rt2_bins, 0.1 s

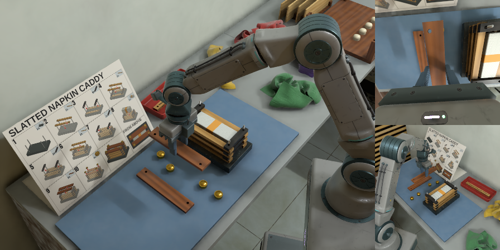R 569 3 160, 1 1 -100, -44 -90 -1, 39. Base. Camera 350 760 1091, 17 -66 -73, -97 -24 0

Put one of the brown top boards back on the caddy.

0 120 111 130 128 127 128 255 128 128 128
